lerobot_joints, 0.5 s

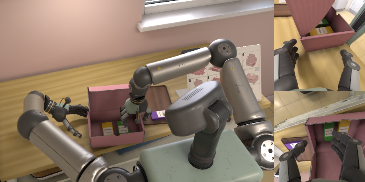R joints 123 3 -108 102 -71 19 108, 490 43 982, 18 -2 -98, 17 99 1, 68, tips 0 -44 145, 23 42 146, 0 42 147, -23 42 147. L joints 101 37 -143 56 -5 89 139, 597 261 906, -35 -77 -53, -91 41 1, 123, tips 0 71 145, 23 -70 147, 0 -70 146, -23 -69 146. Torso joints 659. Base. Camera -329 332 1920, 70 -25 -67, -31 -95 3
{"right_j1.pos": 123.2, "right_j2.pos": 3.4, "right_j3.pos": -107.5, "right_j4.pos": 101.9, "right_j5.pos": -70.7, "right_j6.pos": 18.7, "right_j7.pos": 107.6, "right_grip.pos": 54, "right_thumb_x.pos": 0.0, "right_thumb_y.pos": -43.9, "right_thumb_z.pos": 144.8, "right_index_x.pos": 23.0, "right_index_y.pos": 42.1, "right_index_z.pos": 146.5, "right_middle_x.pos": 0.0, "right_middle_y.pos": 41.6, "right_middle_z.pos": 146.9, "right_ring_x.pos": -23.0, "right_ring_y.pos": 41.5, "right_ring_z.pos": 147.0, "left_j1.pos": 100.8, "left_j2.pos": 37.1, "left_j3.pos": -142.9, "left_j4.pos": 55.8, "left_j5.pos": -5.3, "left_j6.pos": 89.2, "left_j7.pos": 138.6, "left_grip.pos": 98, "left_thumb_x.pos": 0.0, "left_thumb_y.pos": 71.3, "left_thumb_z.pos": 144.9, "left_index_x.pos": 23.0, "left_index_y.pos": -69.7, "left_index_z.pos": 146.6, "left_middle_x.pos": 0.0, "left_middle_y.pos": -69.8, "left_middle_z.pos": 146.4, "left_ring_x.pos": -23.0, "left_ring_y.pos": -69.0, "left_ring_z.pos": 146.4, "t1.pos": 659.2, "forward.pos": 0.0, "left.pos": 0.0, "turn_left.pos": 0.0}

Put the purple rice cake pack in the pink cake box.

{"right_j1.pos": 127.1, "right_j2.pos": 19.0, "right_j3.pos": -111.8, "right_j4.pos": 117.2, "right_j5.pos": -69.3, "right_j6.pos": 17.3, "right_j7.pos": 119.4, "right_grip.pos": 54, "right_thumb_x.pos": 0.0, "right_thumb_y.pos": -44.6, "right_thumb_z.pos": 144.7, "right_index_x.pos": 23.0, "right_index_y.pos": 42.5, "right_index_z.pos": 146.5, "right_middle_x.pos": 0.0, "right_middle_y.pos": 42.0, "right_middle_z.pos": 146.9, "right_ring_x.pos": -23.0, "right_ring_y.pos": 41.9, "right_ring_z.pos": 147.0, "left_j1.pos": 100.5, "left_j2.pos": 37.1, "left_j3.pos": -142.8, "left_j4.pos": 55.4, "left_j5.pos": -5.2, "left_j6.pos": 89.4, "left_j7.pos": 138.6, "left_grip.pos": 98, "left_thumb_x.pos": 0.0, "left_thumb_y.pos": 72.1, "left_thumb_z.pos": 144.6, "left_index_x.pos": 23.0, "left_index_y.pos": -69.4, "left_index_z.pos": 146.2, "left_middle_x.pos": 0.0, "left_middle_y.pos": -69.5, "left_middle_z.pos": 146.1, "left_ring_x.pos": -23.0, "left_ring_y.pos": -69.3, "left_ring_z.pos": 146.3, "t1.pos": 659.2, "forward.pos": 0.0, "left.pos": -0.1, "turn_left.pos": 0.0}
